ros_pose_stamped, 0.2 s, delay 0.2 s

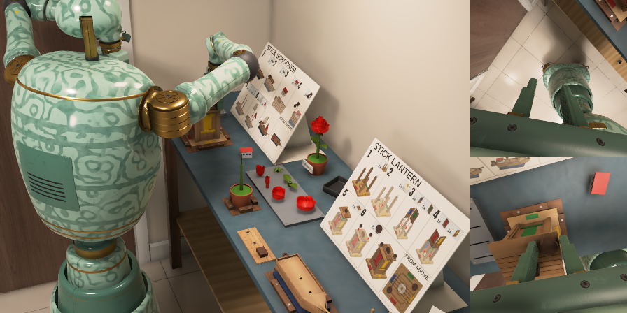R 588 -90 150, -1 1 -100, -66 -76 0, 34. L 384 181 245, 2 0 -100, -21 -98 0, 36. Base. Camera -1164 -1089 1143, 76 40 -51, 47 -88 0
right_pose: {position: {x: 0.5881, y: -0.0896, z: 0.1504}, orientation: {x: -0.937, y: 0.350, z: 0.009, w: 0.005}}
right_gripper: {position: 0.0335}
left_pose: {position: {x: 0.3841, y: 0.1811, z: 0.2454}, orientation: {x: -0.994, y: 0.108, z: -0.008, w: 0.000}}
left_gripper: {position: 0.0359}
base: {forward: 0.0000, left: 0.0000, turn_left: 0.000}

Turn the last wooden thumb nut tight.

right_pose: {position: {x: 0.5871, y: -0.0893, z: 0.1498}, orientation: {x: -0.936, y: 0.351, z: 0.008, w: 0.003}}
right_gripper: {position: 0.0000}
left_pose: {position: {x: 0.3839, y: 0.1807, z: 0.2455}, orientation: {x: -0.994, y: 0.108, z: -0.008, w: 0.001}}
